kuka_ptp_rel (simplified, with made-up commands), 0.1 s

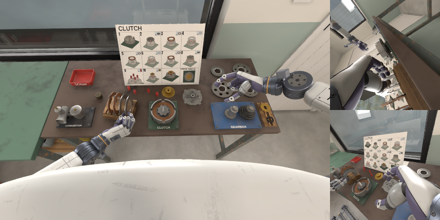R joints 20 76 -44 108 128 -32 -8, 455 -240 200, -19 74 -64, 97 25 0, 65, tips 15 7 125, 24 87 126, 6 87 126, -10 40 66, -21 39 60. L joints -13 48 -39 103 19 23 -77, 427 171 62, 99 -12 -11, 12 99 -1, 9, tips 15 -34 125, 24 -59 126, 6 -59 125, -10 -41 66, -21 -39 60. Torso joints 848. Base. Head -1 62. Camera 115 -2 691, 47 -1 -88, -2 -100 0

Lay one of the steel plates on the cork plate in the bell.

R: PTP_REL {A1 0.10, A2 -0.12, A3 -0.04, A4 -0.13, A5 -0.09, A6 -0.10, A7 0.07}
R: GRIP(65.7)
L: PTP_REL {A1 0.17, A2 -0.03, A3 -0.11, A4 -0.17, A5 -0.03, A6 0.03, A7 0.11}
L: GRIP(9.1)
